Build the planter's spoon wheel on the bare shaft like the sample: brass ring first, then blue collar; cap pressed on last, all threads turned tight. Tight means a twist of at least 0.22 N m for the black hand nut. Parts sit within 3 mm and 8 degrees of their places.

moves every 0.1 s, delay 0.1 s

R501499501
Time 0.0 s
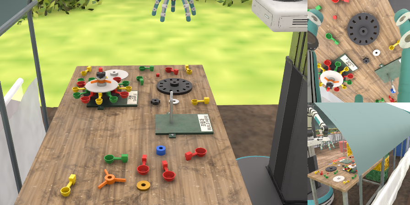C528 R518603646500600500501500400158t500410647i585472647m553573647r447573647l415472647e597476639

Ri502499499l498499499
Ri510497495l490497495
Ri519494489l481494489
Ri518494489l482494489
Ri516495489l484495489
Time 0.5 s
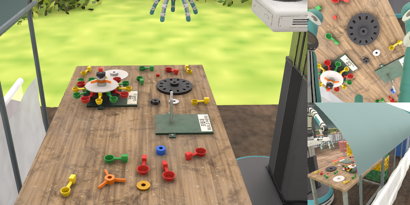C528 R518603646500600500501500400158t500410647i601467638m553573647r447573647l399467638e597476639

Ri512496491l488496491
hold
hold
hold
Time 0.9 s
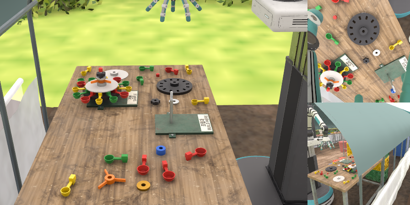C528 R518603646500600500501500400158t500410647i613463629m553573647r447573647l387463629e597476639

B501502500
B502509500
B505519500
B507528500
B510537499
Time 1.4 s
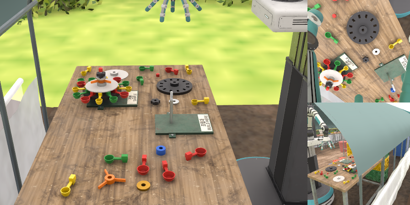C528 R517603642500600500501500400158t500410647i613463629m553573647r447573647l387463629e595476632

B512544499
B514551499
B515557500
B516562499
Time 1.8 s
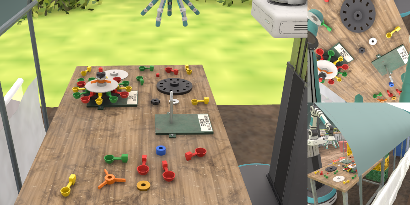C528 R512603622500600500501500400158t500410647i613463629m553573647r447573647l387463629e590476611

B517565499
B518567499
B519568500
B519568499
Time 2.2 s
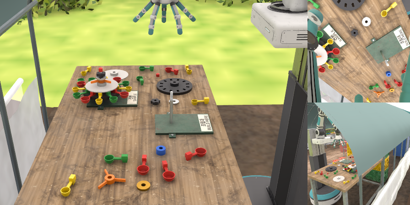C528 R505603594500600500501500400158t500410647i613463629m553573647r447573647l387463629e583476583

B518567499
B517564499
B515559500
B514554499
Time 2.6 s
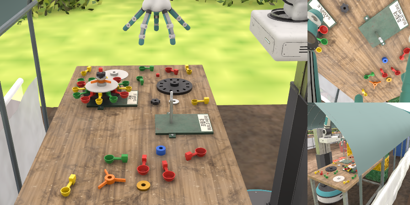C528 R497603565500600500500500400158t500410647i613463629m553573647r447573647l387463629e576476555

B513548499
B511540499
B508532500
B506523500
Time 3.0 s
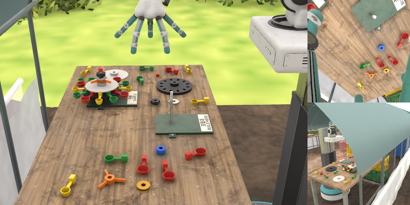C528 R492603546500600500500500400158t500410647i613463629m553573647r447573647l387463629e571476538

B504514500
B502506500
hold
hold
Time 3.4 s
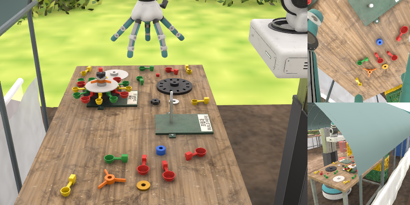C528 R491603541500600500500500400158t500410647i613463629m553573647r447573647l387463629e570476534

hold
hold
R501500500
R501503501e500504500
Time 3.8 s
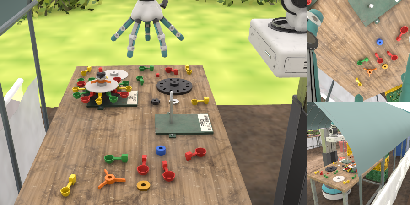C528 R491603542500600500500500400158t500410647i613463629m553573647r447573647l387463629e570476534

R501509501e500511500
R501516501e500518500
R502522501e499521500
R502526501e497522500
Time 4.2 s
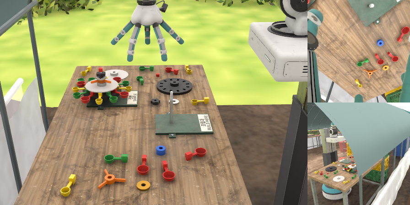C528 R491609542500600500500500400158t500410647i613463629m553573647r447573647l387463629e569483534

R501523501e498521500
R501520501e500521500
R502520501e500521500
R502519501e500521500
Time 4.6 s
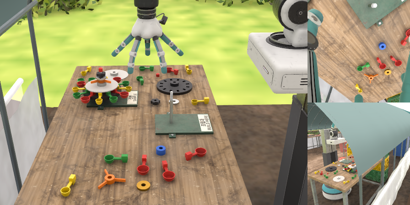C528 R491619542500600500500500400158t500410647i613463629m553573647r447573647l387463629e569492534

R501520501e500521500
R501520500e500521500
R501520500e500521500
R501519501e500521500
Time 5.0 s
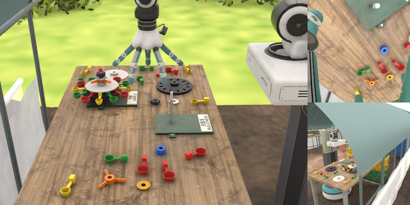C528 R491628541500600500500500400158t500410647i613463629m553573647r447573647l387463629e569501534

R501519501e501521500
R501517501e502521500
R501513501e504518500
R501506501e503510500
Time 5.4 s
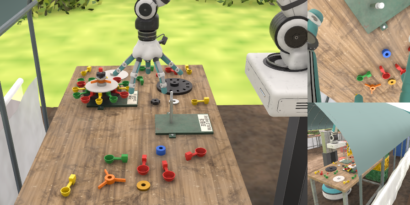C528 R491636542500600500500500400158t500410647i613463629m553573647r447573647l387463629e570509534

hold
hold
hold
hold
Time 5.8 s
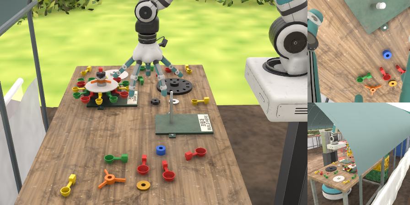C528 R491637542500600500500500400158t500410647i613463629m553573647r447573647l387463629e570510534

R501502495500501500500t500501500m499499500r501499500
R501505487500503500500t500505500m497496500r503496500
R501509476500505500500t500508500m496494500r504494500
R500511467500507500500t500510500m495492500r505492500
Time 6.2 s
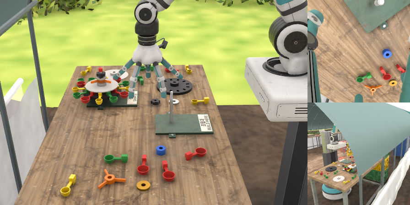C528 R491638538500600500497500400157t500413647i613463629m551570647r449570647l387463629e569511532

R500514461500508500500t500510500m494492500r506492500
R500516458500508500500t500508500m494492500r506492500
R500518458499508500500t500506500m494492500r506492500
R500519458499509501500t500505500m494491500r506491500
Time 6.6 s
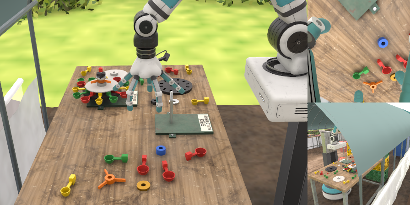C528 R490645521501600501486501401132t500425647i613463629m544560647r456560647l387463629e563513526

R500520458499509501500t500506500m494491500r506491500
R500520457499509500500t500507500m494491500r506491500
R500521458499509500500t500507500m493491500r507491500
R499521458500510500500t500508500m493491500r507491500
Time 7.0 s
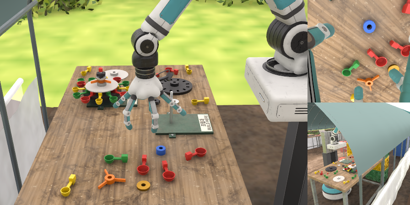C528 R490654502501600500472501404110t500433647i613463629m536549647r464549647l387463629e557518518

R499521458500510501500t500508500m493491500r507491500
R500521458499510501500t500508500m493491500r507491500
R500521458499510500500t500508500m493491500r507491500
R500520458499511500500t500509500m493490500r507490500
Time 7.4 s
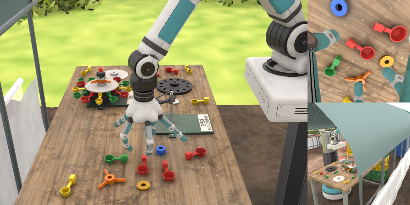C528 R489663484500600501458501409086t500443647i613463629m528539647r472539647l387463629e550525508

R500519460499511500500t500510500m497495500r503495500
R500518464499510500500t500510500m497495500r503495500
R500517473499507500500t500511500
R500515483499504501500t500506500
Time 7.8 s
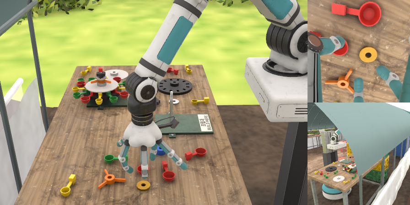C528 R488672467501600500445501416066t500455647i613463629m523531647r477531647l387463629e546533499

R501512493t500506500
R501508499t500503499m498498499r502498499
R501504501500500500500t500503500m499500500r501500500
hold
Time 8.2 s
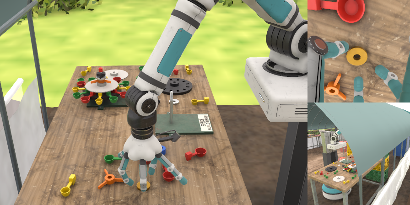C528 R488677464500600500443500418058t500462647i613463629m522529647r478529647l387463629e544535497

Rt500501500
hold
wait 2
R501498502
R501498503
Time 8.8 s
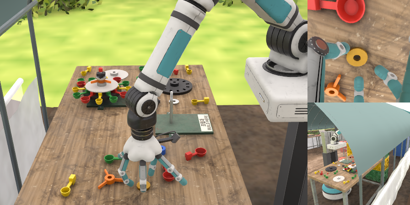C528 R488677464500600500443500418057t500463647i613463629m521530647r479530647l387463629e544535497

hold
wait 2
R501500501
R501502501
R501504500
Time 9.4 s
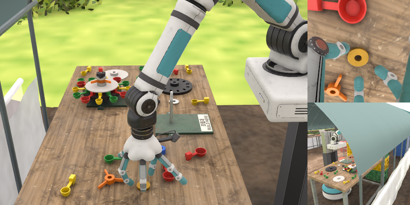C528 R488677464500600500443500418057t500463647i613463629m521530647r479530647l387463629e544535497

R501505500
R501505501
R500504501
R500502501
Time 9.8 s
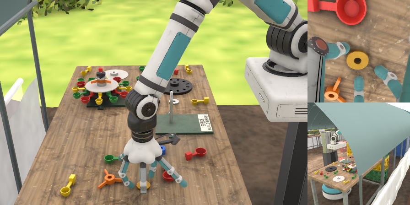C528 R488680464500600500443500418057t500463647i613463629m521530647r479530647l387463629e543537496

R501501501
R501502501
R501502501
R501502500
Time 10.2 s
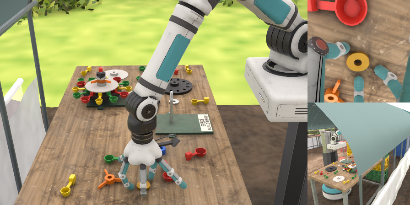C528 R488681464500600500443500418057t500463647i613463629m521530647r479530647l387463629e542538496

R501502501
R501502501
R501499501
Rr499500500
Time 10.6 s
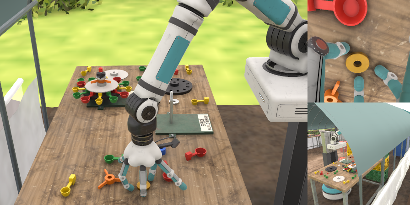C528 R488682464500600500443500418057t500463647i613463629m521530647r479530647l387463629e542538496

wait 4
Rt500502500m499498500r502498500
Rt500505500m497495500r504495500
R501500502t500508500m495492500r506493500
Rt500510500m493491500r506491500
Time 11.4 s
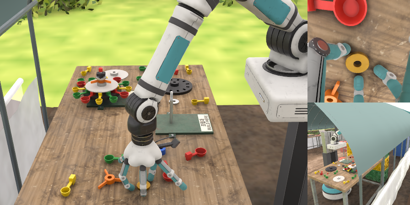C528 R488682464500600500443500418048t500468647i613463629m519526647r481526647l387463629e542538496

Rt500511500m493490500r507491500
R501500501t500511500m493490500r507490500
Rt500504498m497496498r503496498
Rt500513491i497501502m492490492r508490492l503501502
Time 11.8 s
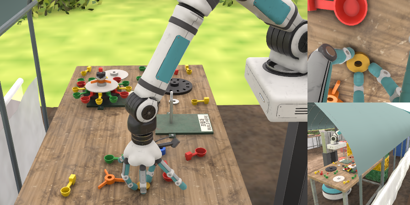C528 R488681464500600500443500418034t500475648i613463629m515520649r485520649l387463629e542538496

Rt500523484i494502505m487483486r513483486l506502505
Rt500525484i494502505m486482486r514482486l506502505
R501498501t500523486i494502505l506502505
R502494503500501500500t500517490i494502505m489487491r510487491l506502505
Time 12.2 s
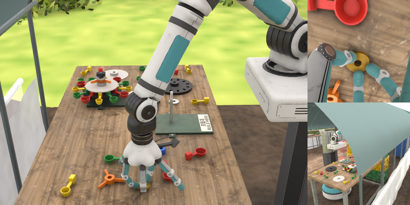C528 R488681464500600500443500418024t500480643i606465634m512516644r487516644l394465634e542538496

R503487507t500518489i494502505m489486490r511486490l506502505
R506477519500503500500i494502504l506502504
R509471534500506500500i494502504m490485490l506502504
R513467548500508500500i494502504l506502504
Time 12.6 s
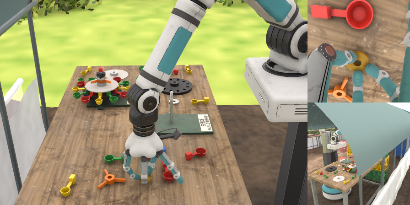C528 R490673472500600500439500421024t500480643i599468640m511516644r486516645l401468640e547530501

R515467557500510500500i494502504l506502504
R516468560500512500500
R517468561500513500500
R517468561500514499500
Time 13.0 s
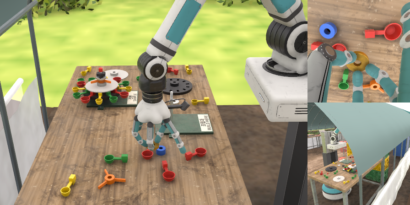C528 R497660496500600499427499432024t500480643i594469644m511516644r486516645l406469644e558517516

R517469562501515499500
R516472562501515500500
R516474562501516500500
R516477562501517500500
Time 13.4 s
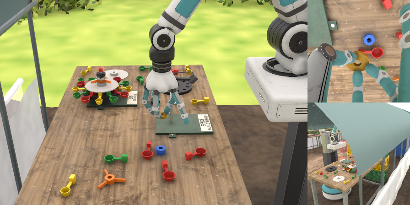C528 R504648522500600499414499450024t500480643i593470644m511516644r486516645l407470644e572509528

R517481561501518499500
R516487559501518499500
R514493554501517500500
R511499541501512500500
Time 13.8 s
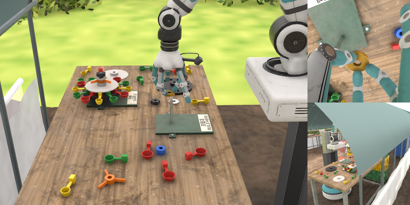C528 R511643546500600499404500473024t500480643i593470644m511516644r486516645l407470644e580507535

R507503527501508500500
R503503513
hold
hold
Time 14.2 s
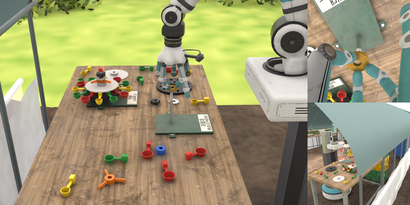C528 R512644553500600500402500480024t500480643i593470644m511516644r486516645l407470644e580507536

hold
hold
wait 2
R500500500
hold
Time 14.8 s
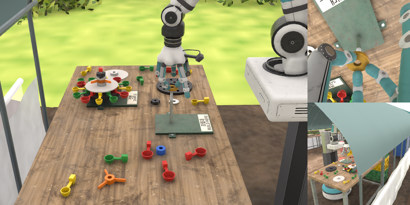C528 R512644553500600500402500480024t500480643i593470644m511516644r486516645l407470644e580507536

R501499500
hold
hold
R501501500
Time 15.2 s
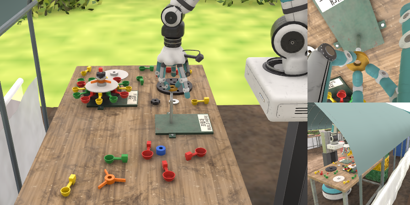C528 R512644553500600500402500480024t500480643i593470644m511516644r486516645l407470644e580507536

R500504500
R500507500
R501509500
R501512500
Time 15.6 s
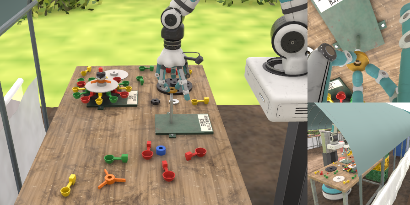C528 R512647553500600500402500480024t500480643i593470644m511516644r486516645l407470644e578508537

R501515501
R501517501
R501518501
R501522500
